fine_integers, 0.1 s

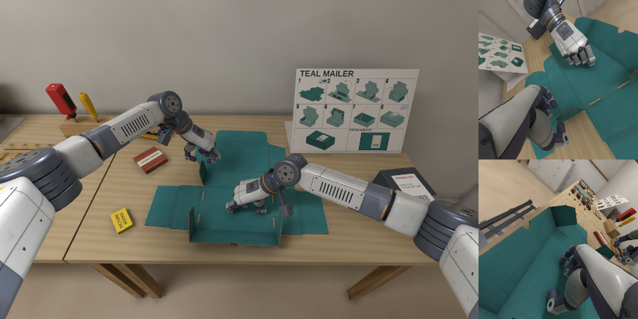R 488 -19 8, 1 3 -100, 2 100 3, 36, tips 15 11 113, 15 82 116, 6 44 74, -9 40 66, -21 39 60. L 633 125 77, 0 14 -99, 2 99 14, 18, tips 17 -23 106, 17 -71 108, 6 -43 74, -10 -41 66, -22 -39 60. Base. Head 0 48. Camera 126 1 652, 67 0 -74, 0 -100 0
48822,-1877,794,271,31306,422,3642,1542,1136,11339,1502,8206,11638,620,4351,7435,-950,3995,6563,-2142,3949,5974,63341,12512,7736,285,31319,2191,1842,1696,-2347,10646,1698,-7066,10792,646,-4312,7418,-966,-4056,6584,-2159,-3867,5986,0,0,0,25,8384

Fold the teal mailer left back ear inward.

48596,-2378,-620,231,31420,27,3672,1456,1109,11423,1601,8144,11781,548,4351,7449,-953,3990,6556,-2114,3969,5988,63557,12475,7401,263,31318,2223,1671,1698,-2593,10647,1698,-6823,10795,648,-4332,7367,-973,-3980,6500,-2137,-3912,5949,-1,8,3,28,8383
